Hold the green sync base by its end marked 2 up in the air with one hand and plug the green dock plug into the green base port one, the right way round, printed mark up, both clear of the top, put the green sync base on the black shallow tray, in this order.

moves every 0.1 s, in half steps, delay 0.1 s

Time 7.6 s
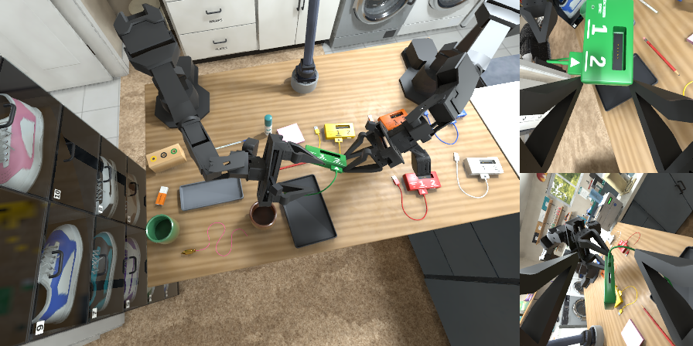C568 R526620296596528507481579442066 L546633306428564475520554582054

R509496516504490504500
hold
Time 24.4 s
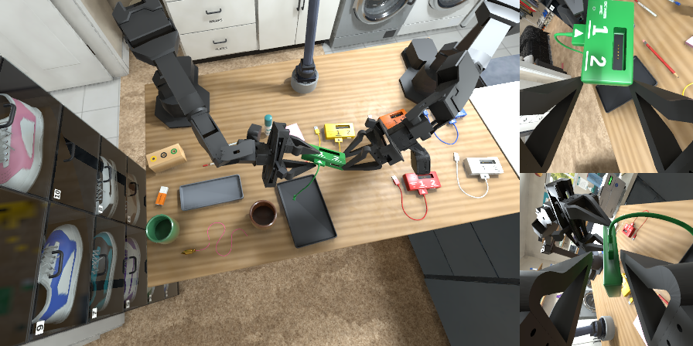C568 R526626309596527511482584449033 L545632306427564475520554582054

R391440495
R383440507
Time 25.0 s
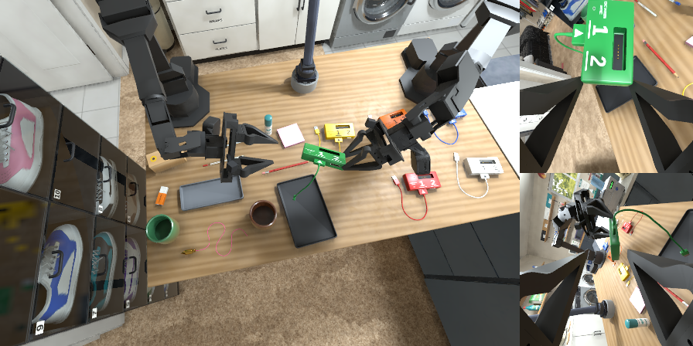C568 R499617310596526510482584448058 L545632306427564475520554582054

R397446525
R422456521
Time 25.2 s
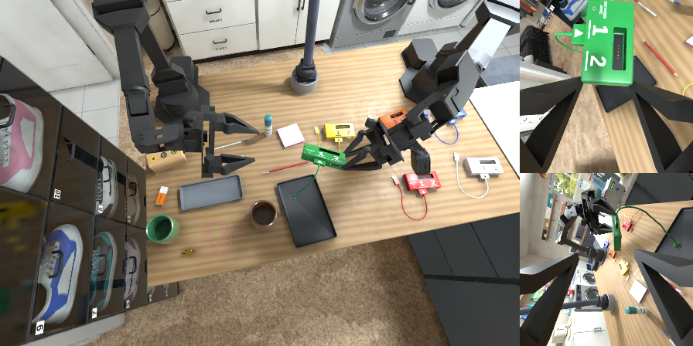C568 R490613311596526510482584448066 L545632306427564475520554582054

R454468517
R477476513
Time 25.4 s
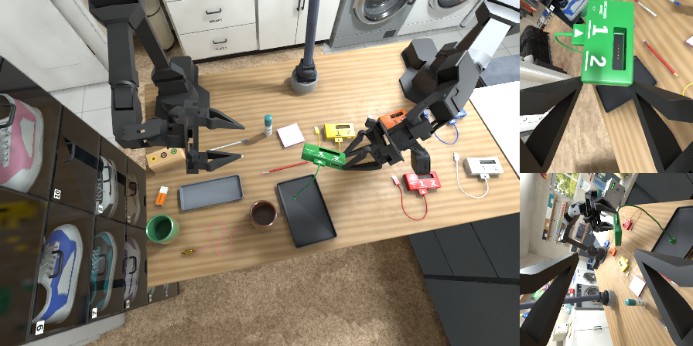C568 R485612312596526510483584448066 L545632306427564475520554582054

hold
hold
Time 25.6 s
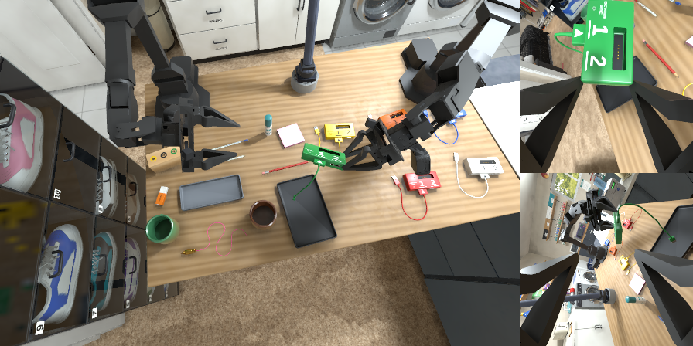C568 R484612313596526510483584448066 L545632306427564475520554582054

L501468489494492505500
L497470481494486505500
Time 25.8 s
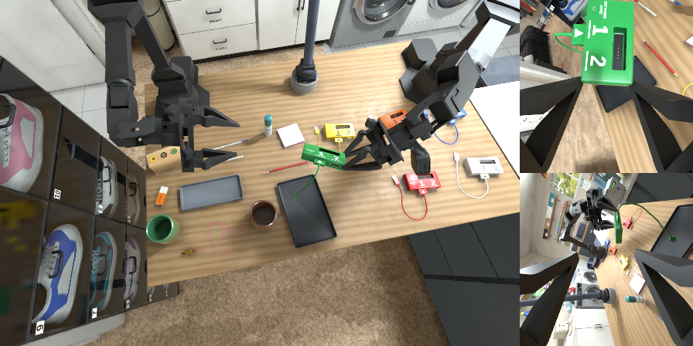C568 R484612313596526511483584448066 L545632306427564475519554582054

L492474470496474504500
L484478461496466504500
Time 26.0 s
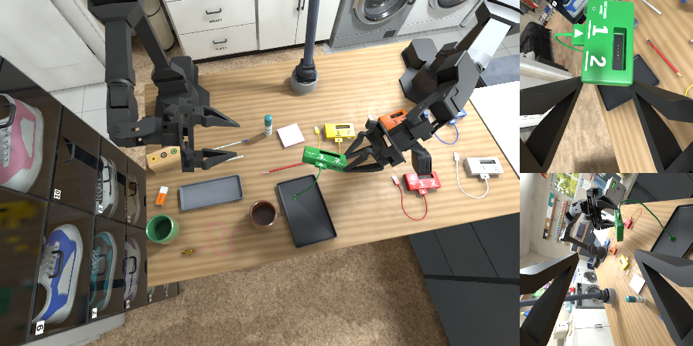C568 R484612313596526511483584448066 L546632304429564471514554583054

L476480455493460504500
L473478452491456502500
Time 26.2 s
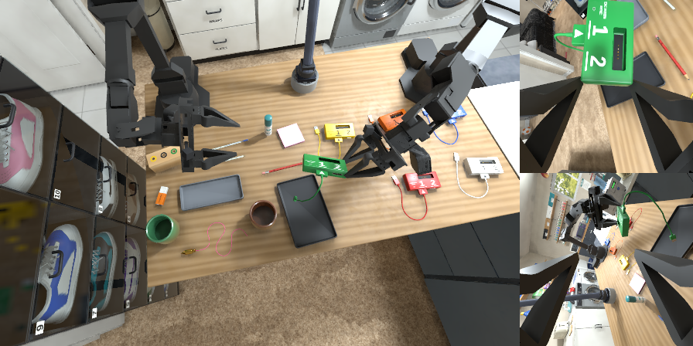C568 R484612313596526511483584448066 L545634300433565463505553585054

L473476449490454504500
L476476449489456502500
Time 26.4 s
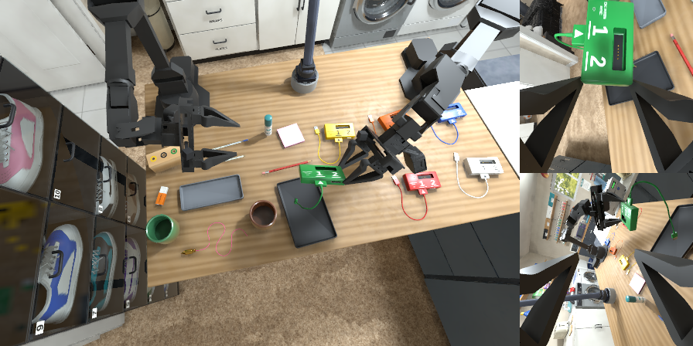C568 R484612313596526511483584448066 L543635297439565455493552585054

L481490455491462502500
L488508465493470501500
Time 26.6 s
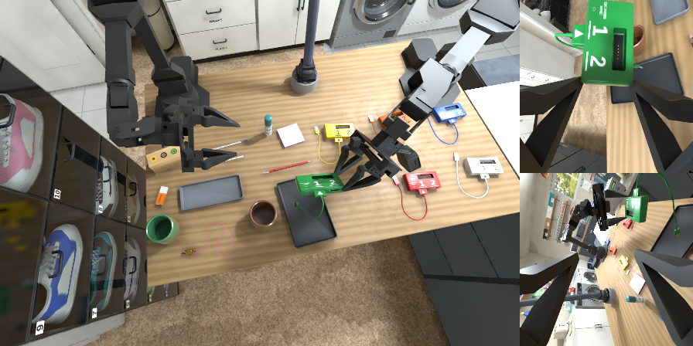C568 R484612313596526511483584448066 L542637293446565447483553583054

L493532483500482503500
L492550499505490506500
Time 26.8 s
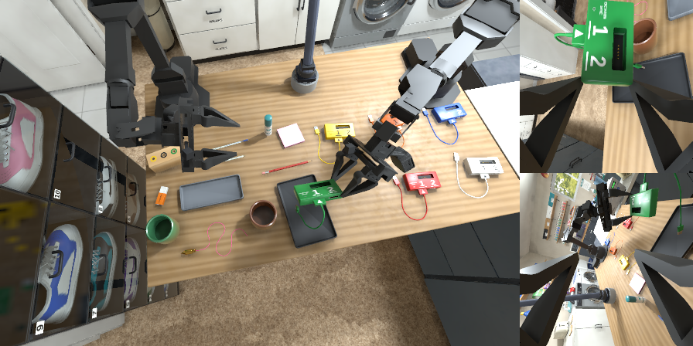C568 R484612313596526511483584448066 L542641291450566444478552582054

L489566526516496509500
L482580548526500511500
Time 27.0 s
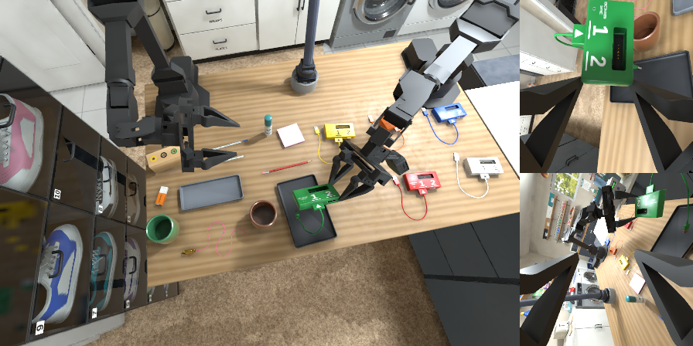C568 R484612313596526511483584448066 L542647291450568446476549584054

L477580561535500515500
L474574561537502515500
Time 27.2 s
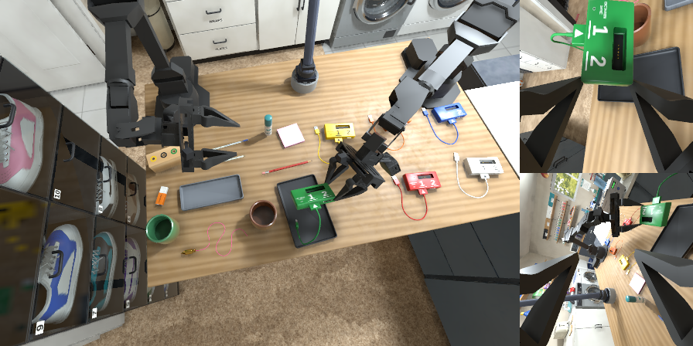C568 R484612313596526511483584448066 L541655296449572453474540588054

L477560550539500516500
L482548537542500517500
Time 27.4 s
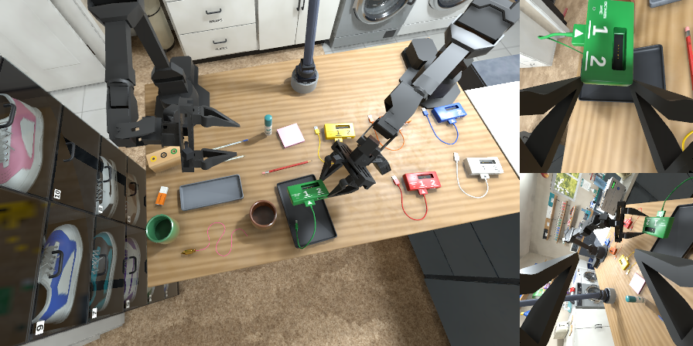C568 R484612313596526511483584448066 L539662301446575461474529592054

L489540523543498518500
L495534510542496517500
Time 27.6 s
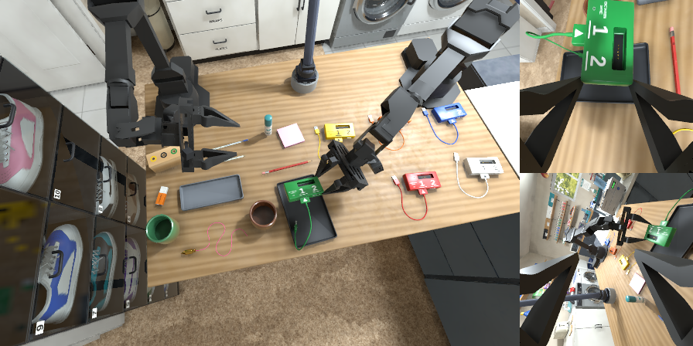C568 R484612313596526511483584448066 L538668305444578471473516595054

L497526497533494516500
L496520490523494514500
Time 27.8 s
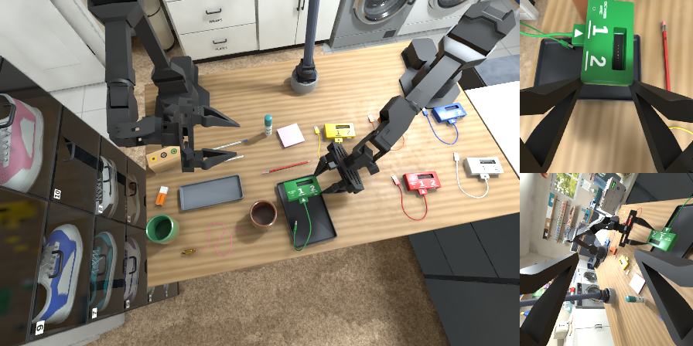C568 R484612313596526511483584448066 L538673306442579480472503596054

L495514491512496511500
L495504491
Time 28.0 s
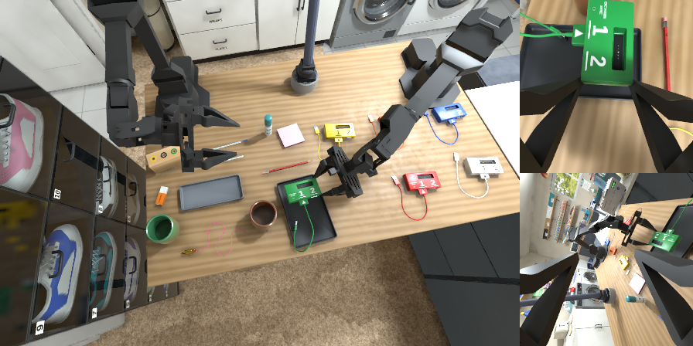C568 R484612313596526511483584448066 L539678306441579484470497595054

L495490488
L495484488
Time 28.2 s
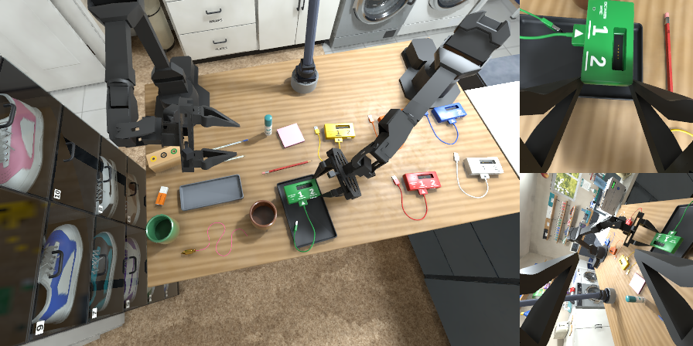C568 R484612313596526511483584448066 L538679306440579485471496595054

hold
hold
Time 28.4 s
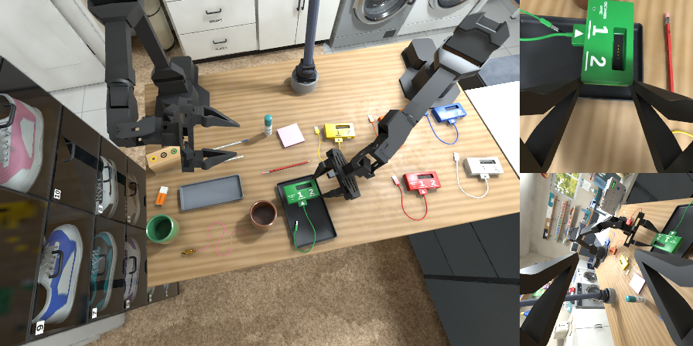C568 R484612313596526511483584448066 L538679306440578485470496595054

hold
hold
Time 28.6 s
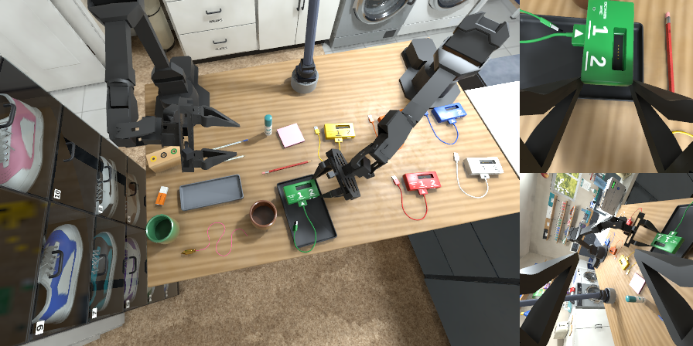C568 R484612313596526511483584448066 L538679306440578485470496595054

hold
hold
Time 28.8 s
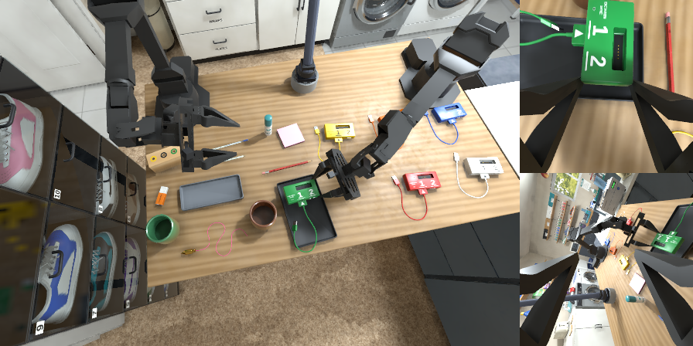C568 R484612313596526511483584448066 L538679306440578485470496595054

hold
hold
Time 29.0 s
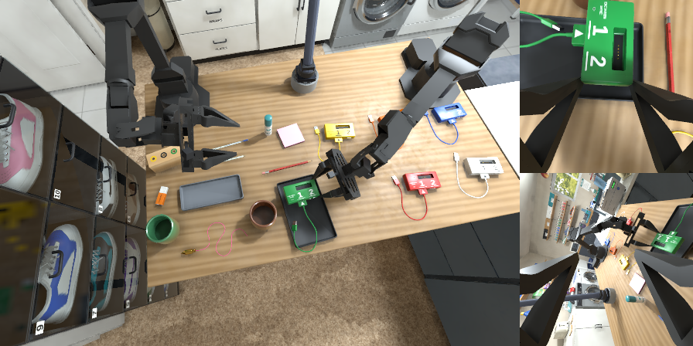C568 R484612313596526511483584448066 L538679306440578485470496595054

hold
hold
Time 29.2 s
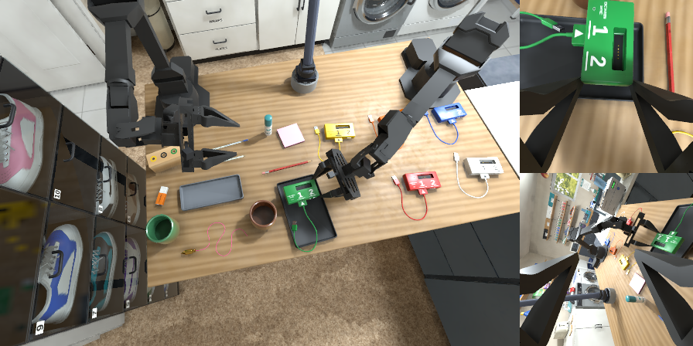C568 R484612313596526511483584448066 L538679306440578485470496595054

hold
hold
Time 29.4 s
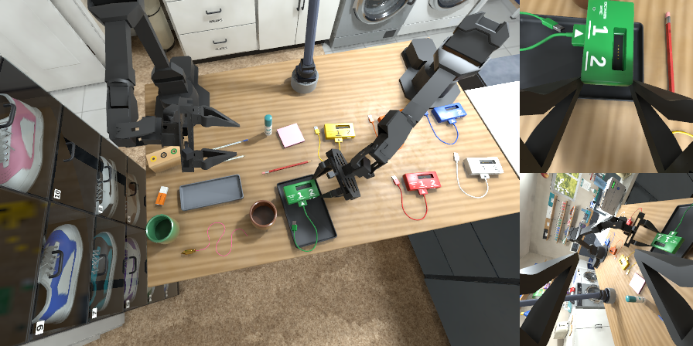C568 R484612313596526511483584448066 L538679306440578485470496595054

hold
hold
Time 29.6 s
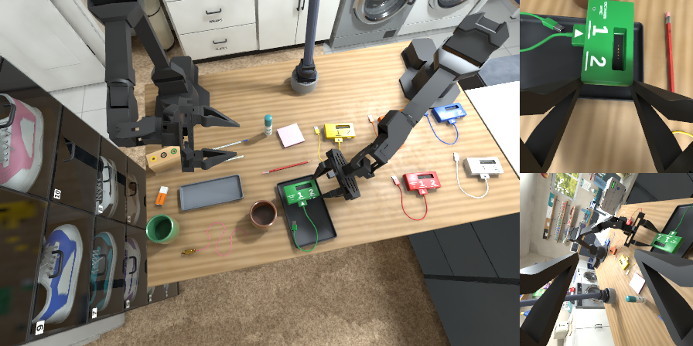C568 R484612313596526511483584448066 L538679306440578485470496595054

hold
hold
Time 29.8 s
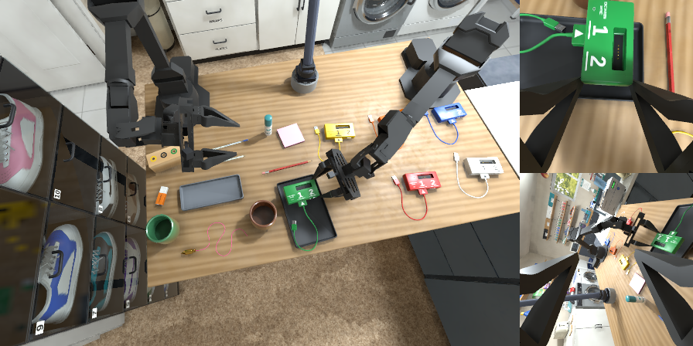C568 R484612313596526511483584448066 L538679306440578485470496595054

hold
hold
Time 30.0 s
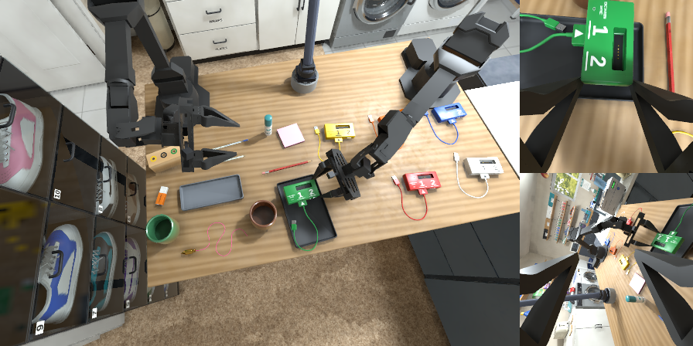C568 R484612313596526511483584448066 L538679306440578485470496595054

hold
hold
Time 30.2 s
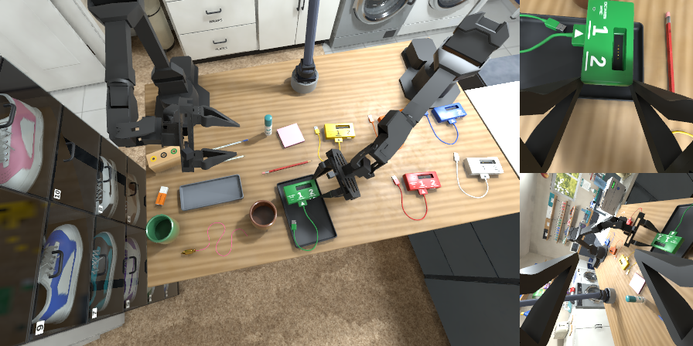C568 R484612313596526511483584448066 L538679306440579485470496595054

hold
hold
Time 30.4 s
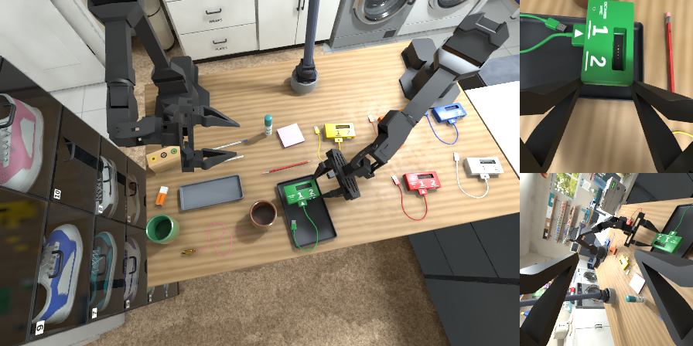C568 R484612313596526511483584448066 L538679306440579485470496595054

hold
hold
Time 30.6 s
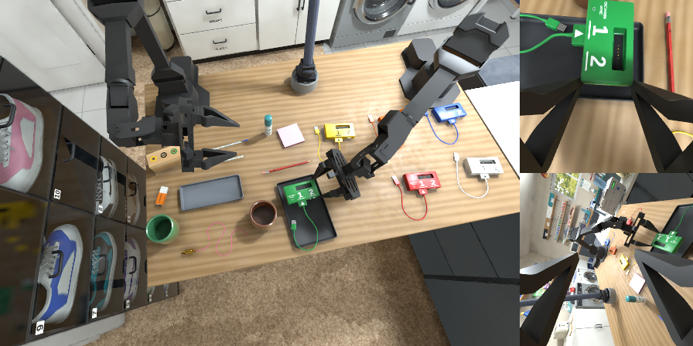C568 R484612313596526511483584448066 L538679306440579485470496595054

hold
hold
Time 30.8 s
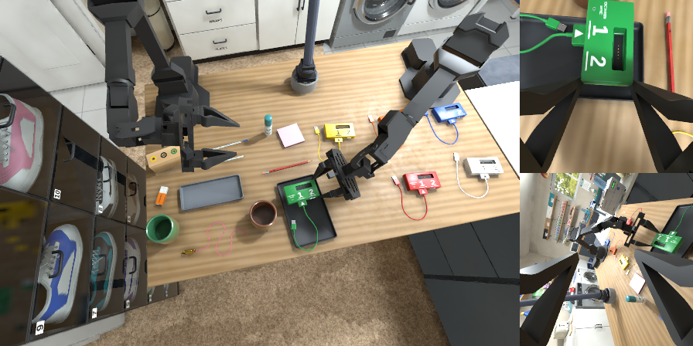C568 R484612313596526511483584448066 L538679306440579485470496595054

hold
hold
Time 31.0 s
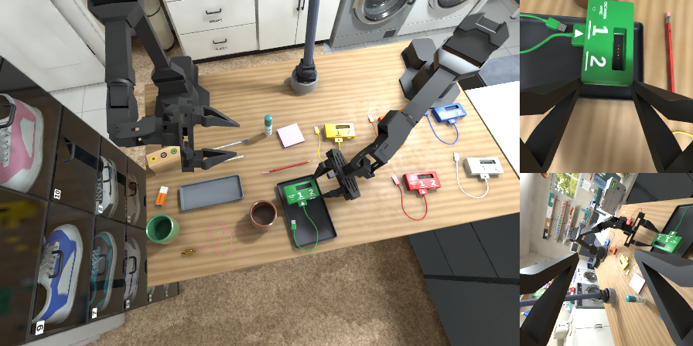C568 R484612313596526511483584448066 L538679306440579485470496595054

L497480484497502505500
L497486481495504507500
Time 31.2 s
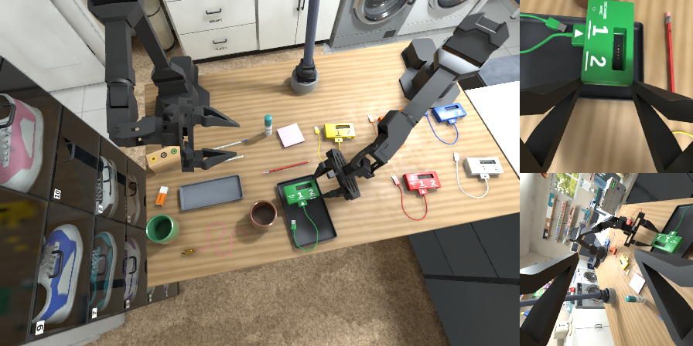C568 R484612313596526511483584448066 L538680306440579485471496596054

L496490477494506508500
L494490476
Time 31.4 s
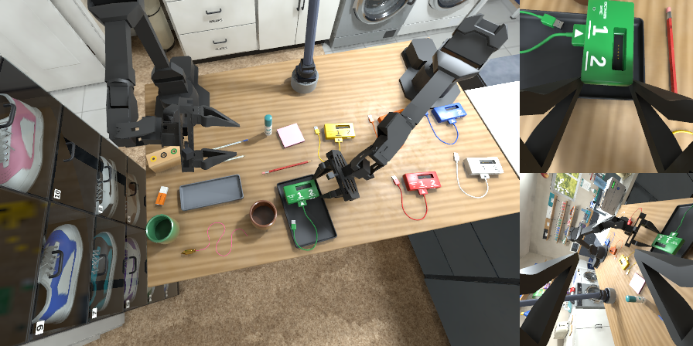C568 R484612313596526511483584448066 L538682306439578487473495596054

L494490478
L495492483494500505500
